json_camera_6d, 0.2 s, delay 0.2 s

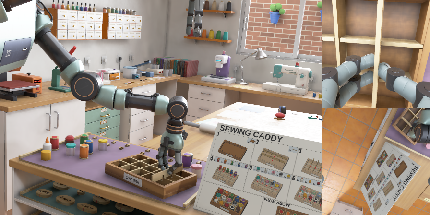R 95 -217 1139, -8 97 21, -1 -21 98, 126, tips 0 -75 146, 12 74 147, -12 74 147. L 24 222 1445, -13 95 30, 74 30 -60, 0, tips 0 9 144, 12 -8 146, -12 -8 146. Base. Camera 1436, 7 -97 -21
{"right": {"position": [0.095, -0.217, 1.139], "rotation": [-0.997, -0.072, -0.029, -0.013, -0.211, 0.977], "gripper": 0.126, "thumb": [0.000, -0.075, 0.146], "index": [0.012, 0.074, 0.147], "middle": [-0.012, 0.074, 0.147]}, "left": {"position": [0.024, 0.222, 1.445], "rotation": [0.659, -0.139, 0.739, 0.740, 0.296, -0.604], "gripper": 0.000, "thumb": [0.000, 0.009, 0.144], "index": [0.012, -0.008, 0.146], "middle": [-0.012, -0.008, 0.146]}, "base": [0.000, 0.000, 0.000]}

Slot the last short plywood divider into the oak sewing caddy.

{"right": {"position": [0.094, -0.217, 1.139], "rotation": [-0.997, -0.071, -0.029, -0.013, -0.212, 0.977], "gripper": 0.126, "thumb": [0.000, -0.075, 0.146], "index": [0.012, 0.074, 0.147], "middle": [-0.012, 0.074, 0.147]}, "left": {"position": [0.022, 0.223, 1.447], "rotation": [0.652, -0.129, 0.747, 0.745, 0.293, -0.599], "gripper": 0.000, "thumb": [0.000, -0.010, 0.135], "index": [0.012, 0.006, 0.139], "middle": [-0.012, 0.006, 0.139]}, "base": [0.000, 0.000, 0.000]}
